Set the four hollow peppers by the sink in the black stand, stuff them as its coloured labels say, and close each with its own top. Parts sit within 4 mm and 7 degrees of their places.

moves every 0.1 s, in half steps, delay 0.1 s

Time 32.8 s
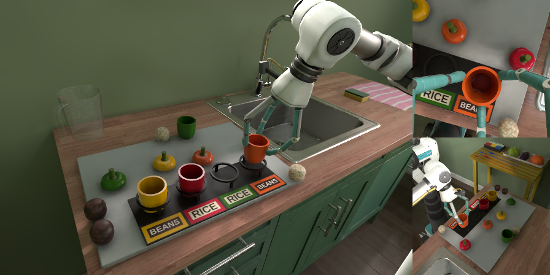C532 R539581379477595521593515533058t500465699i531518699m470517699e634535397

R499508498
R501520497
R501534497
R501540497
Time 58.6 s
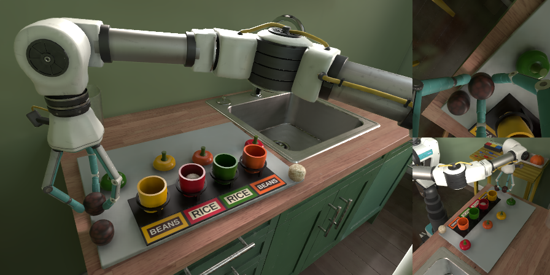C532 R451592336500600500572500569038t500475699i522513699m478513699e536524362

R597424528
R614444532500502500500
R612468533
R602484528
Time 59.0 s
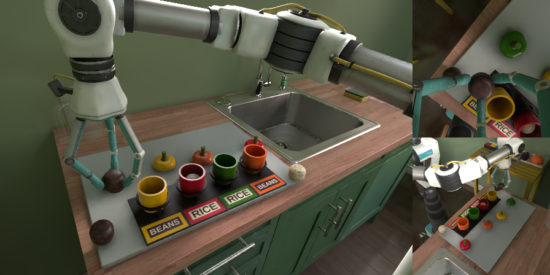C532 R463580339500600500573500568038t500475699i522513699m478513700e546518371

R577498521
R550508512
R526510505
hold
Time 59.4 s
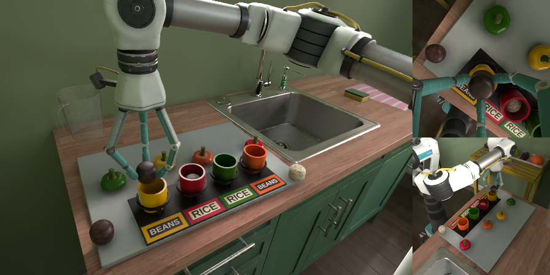C532 R477578344499600500573500568038t500475699i522513699m478513700e557518380

Rm508497498
R500500496
hold
hold
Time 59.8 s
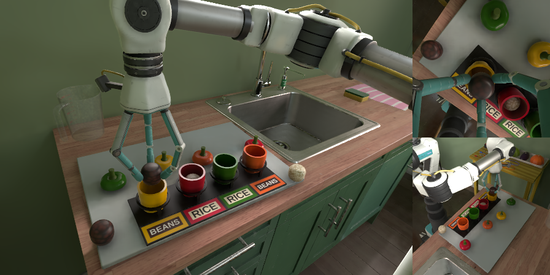C532 R478579344500600500573500568038t500475699i522513699m478513700e558518381

hold
hold
R499498496
R497498497
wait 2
R499498496
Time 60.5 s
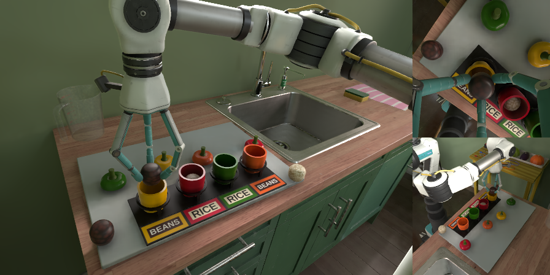C532 R478579344500600500573500568038t500475699i522513699m478513699e558518381

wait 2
R500506494
R499516492
R501526491
R499532492
R500528494
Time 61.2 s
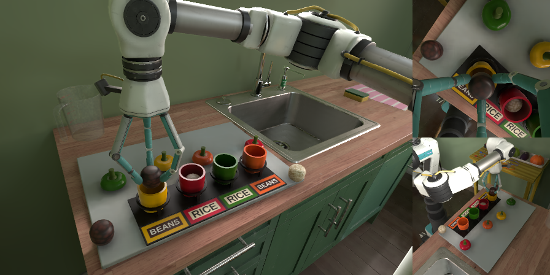C532 R478581343500600500573500568038t500475699i522513699m478513699e557519381

R499522496
hold
hold
Ri492498498
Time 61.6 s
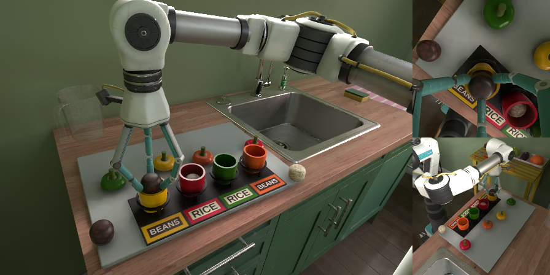C532 R478585343500600500573500568038t500475699i522513699m478513699e557522381

hold
hold
Rt500502499i496498499m504498499
Rt500499500i500499500m501500500
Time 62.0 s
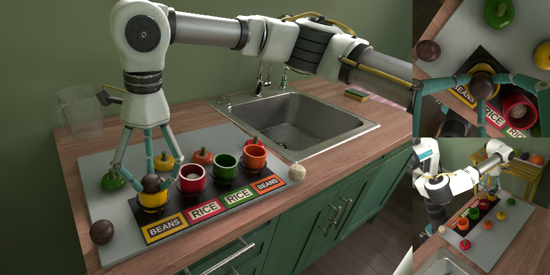C532 R478586343500600500573500568038t500475699i522513699m478513700e557522381

Ri501500500m499500500
Rt500498500i502501500m499501500
Rt500498500m498501500
Rt500497500i502502500m498502500
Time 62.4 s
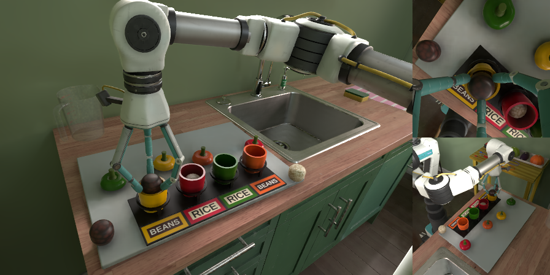C532 R478586343500600500573500568041t500473699i523514700m477514700e557522381

Rt500494500i505503500m495503500
hold
hold
hold
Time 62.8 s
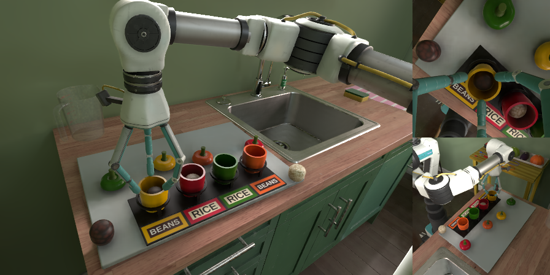C532 R478585343500600500573500568052t500467699i528516700m472517700e557522381

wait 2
R495490493
R490482485
R469478465500494500500
R450482445500488500500
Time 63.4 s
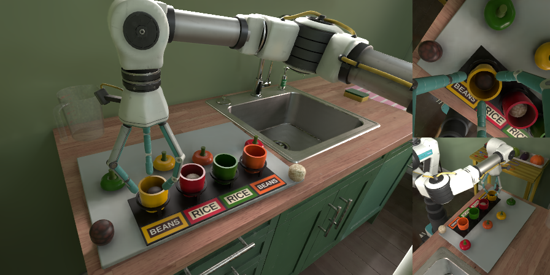C532 R477584342500600500573500568054t500467699i529517700m472517700e557521381

R429494425500482500500
R416506413500478500500
R418516412500478500500
R426522422501480502500
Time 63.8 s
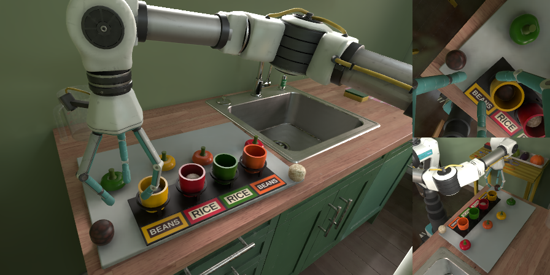C532 R467583332501600500567500574054t500467699i529517700m471517700e547520373

R447524442501486502500
R465522462
R483514479501496502500
hold
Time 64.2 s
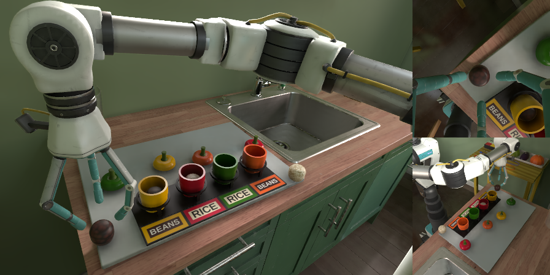C532 R458587323501600500561500579054t500467699i529517700m471517700e538522363

R498502494
hold
hold
hold
hold
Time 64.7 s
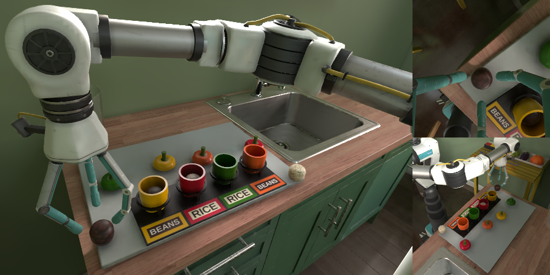C532 R457588322500600500561500579054t500467699i529517700m471517700e537522362

hold
R504498499
R504496500
hold
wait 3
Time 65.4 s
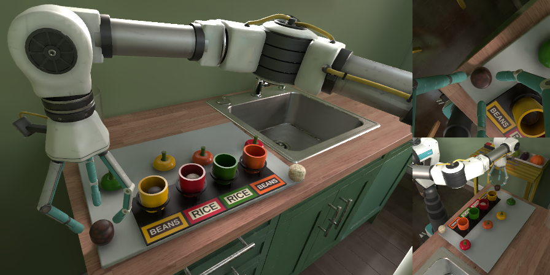C532 R458588322500600500561500579054t500467699i529517700m471517700e537522363

R501510497
R501522497
R501540497
R501550497
R501550497
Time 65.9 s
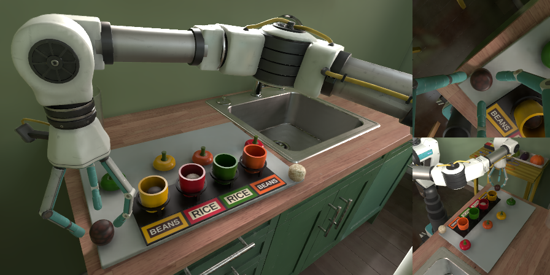C532 R458591322500600500561500579054t500467699i529517700m471517700e537523363

R501538497
R501524497
R501512497
hold
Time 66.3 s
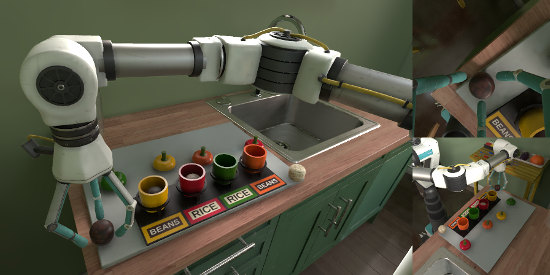C532 R458597322500600500561500579054t500467699i529517700m471517700e537527363

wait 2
Rt500502501i497498500m503498500
Rt500504501i496497500m504497500
Rt500505500i496497500m505497500
Rt500506500i495497500m505497500
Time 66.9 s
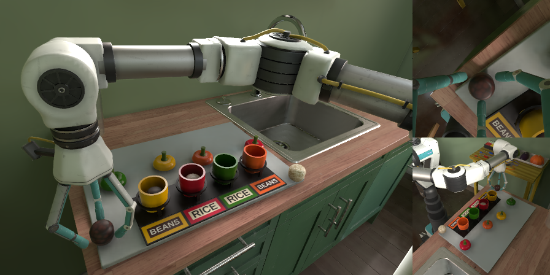C532 R458598322500600500561500579049t500469700i527515700m474516700e537527363

Rt500506500i495497500m505497500
Rt500505500i495498500m505497500
Rt500502499i498499499m502499499
Rt500506498i493496498m507496498
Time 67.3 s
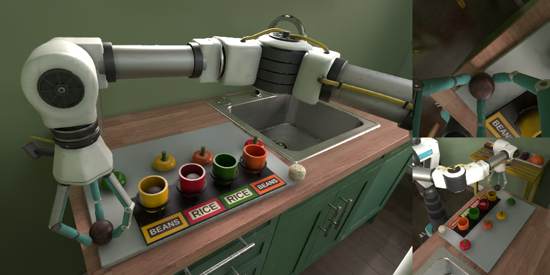C532 R458598322500600500561500579040t500474700i523513700m478513700e537527363

R501496497i492495497m508495497
R502482499
R504460500
R514430509500502500500
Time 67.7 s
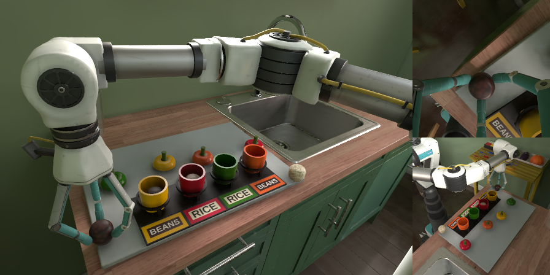C532 R458598322500600500561500579038t500475699i522513699m478513700e537527363

R531406518500506500500
R558398537500510500500
R585406556500516500500
R607430574499520498500
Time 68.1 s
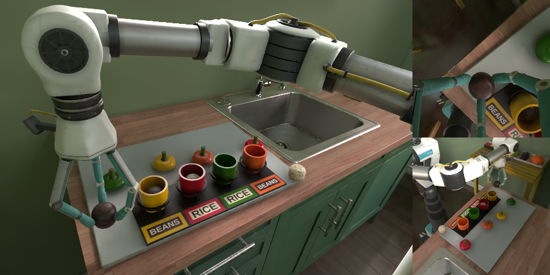C532 R461586325500600500563500578038t500475699i522513699m478513699e540521366

R622456585499522498500
R628474589499524498500
R633484589499524498500
R633488589501526497500
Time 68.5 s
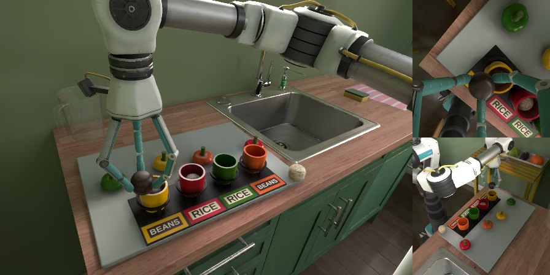C532 R478577337500600500571500571038t500475699i522513699m478513699e556517380

R633490589501526497500
R630490588501526497500
R630490588499526498500
R630488588499526498500
